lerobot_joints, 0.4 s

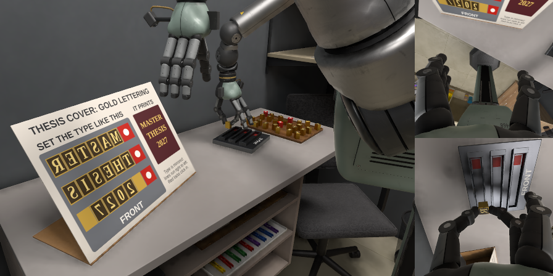R joints -40 135 15 107 -50 25 -32, 479 -411 935, -6 0 -100, -98 19 6, 13, tips 0 -17 144, 23 79 145, 0 15 146, -23 79 145. L joints 145 20 -108 113 -71 48 -87, 408 52 1179, 0 0 -100, 0 -100 0, 126, tips 0 76 145, 23 -74 147, 0 -74 147, -23 -74 147. Torso joints 718. Base. Camera 147 613 1316, 35 -85 -39, -92 -38 1
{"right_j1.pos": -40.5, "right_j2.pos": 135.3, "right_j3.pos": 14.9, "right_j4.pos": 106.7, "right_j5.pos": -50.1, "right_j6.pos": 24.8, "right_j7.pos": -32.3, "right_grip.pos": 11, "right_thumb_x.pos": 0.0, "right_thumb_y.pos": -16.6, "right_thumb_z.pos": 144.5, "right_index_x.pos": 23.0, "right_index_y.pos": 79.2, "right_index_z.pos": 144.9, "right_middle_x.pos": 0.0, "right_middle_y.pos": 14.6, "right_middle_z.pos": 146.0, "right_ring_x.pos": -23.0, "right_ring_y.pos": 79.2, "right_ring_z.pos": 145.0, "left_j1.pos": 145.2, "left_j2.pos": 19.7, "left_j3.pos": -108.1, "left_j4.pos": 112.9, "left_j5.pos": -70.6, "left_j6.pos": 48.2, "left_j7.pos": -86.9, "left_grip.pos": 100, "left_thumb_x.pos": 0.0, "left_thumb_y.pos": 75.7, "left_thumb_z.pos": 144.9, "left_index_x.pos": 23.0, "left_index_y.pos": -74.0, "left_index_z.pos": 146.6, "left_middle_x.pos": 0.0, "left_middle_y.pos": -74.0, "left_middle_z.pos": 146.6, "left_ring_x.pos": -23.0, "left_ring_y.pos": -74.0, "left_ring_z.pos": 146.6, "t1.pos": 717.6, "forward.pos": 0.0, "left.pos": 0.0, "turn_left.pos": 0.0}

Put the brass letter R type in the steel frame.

{"right_j1.pos": -43.5, "right_j2.pos": 135.8, "right_j3.pos": 19.1, "right_j4.pos": 106.5, "right_j5.pos": -51.2, "right_j6.pos": 24.4, "right_j7.pos": -30.8, "right_grip.pos": 0, "right_thumb_x.pos": 0.0, "right_thumb_y.pos": -2.2, "right_thumb_z.pos": 138.7, "right_index_x.pos": 23.0, "right_index_y.pos": 79.1, "right_index_z.pos": 145.0, "right_middle_x.pos": 0.0, "right_middle_y.pos": -6.6, "right_middle_z.pos": 136.4, "right_ring_x.pos": -23.0, "right_ring_y.pos": 79.1, "right_ring_z.pos": 145.0, "left_j1.pos": 145.2, "left_j2.pos": 19.7, "left_j3.pos": -108.1, "left_j4.pos": 112.9, "left_j5.pos": -70.6, "left_j6.pos": 48.2, "left_j7.pos": -86.8, "left_grip.pos": 100, "left_thumb_x.pos": 0.0, "left_thumb_y.pos": 75.7, "left_thumb_z.pos": 144.9, "left_index_x.pos": 23.0, "left_index_y.pos": -74.0, "left_index_z.pos": 146.6, "left_middle_x.pos": 0.0, "left_middle_y.pos": -74.0, "left_middle_z.pos": 146.6, "left_ring_x.pos": -23.0, "left_ring_y.pos": -74.0, "left_ring_z.pos": 146.6, "t1.pos": 717.8, "forward.pos": 0.0, "left.pos": 0.2, "turn_left.pos": 0.0}
